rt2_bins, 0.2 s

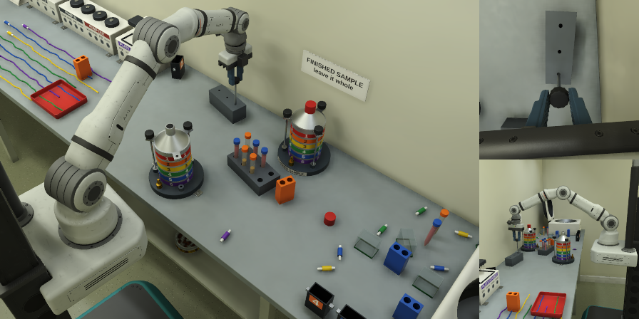R 730 180 172, 0 0 -100, 100 4 0, 25. Base. Camera -170 -842 1203, 46 51 -72, 75 -67 0

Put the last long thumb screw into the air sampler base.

0 128 127 135 128 128 128 254 128 128 128
